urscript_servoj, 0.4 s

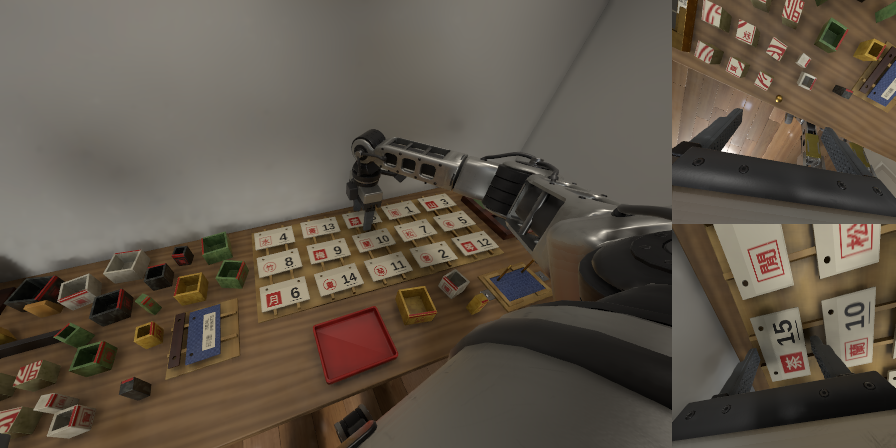R joints 54 51 -59 77 -111 87 -54, 493 -358 25, 0 0 -100, -97 26 0, 71. L joints 89 85 -89 134 90 -90 49, 300 312 154, 0 0 -100, 0 -100 0, 110. Torso joints 411. Base. Head -31 45. Camera 110 -42 486, 60 -36 -71, -52 -86 0
servoj([0.9511, 0.8935, -1.0379, 1.3511, -1.9394, 1.5156, -0.9411]) # right
rq_move(90) # right
servoj([1.5535, 1.4827, -1.5607, 2.3407, 1.5648, -1.5666, 0.8588]) # left
rq_move(0) # left
set_torso([0.411])
set_base([0.000, 0.000, 0.0000])
set_head([-0.5423, 0.7867])

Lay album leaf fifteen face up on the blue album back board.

servoj([0.9523, 0.8931, -1.0377, 1.3511, -1.9397, 1.5159, -0.9407]) # right
rq_move(141) # right
set_base([0.000, 0.000, -0.0002])
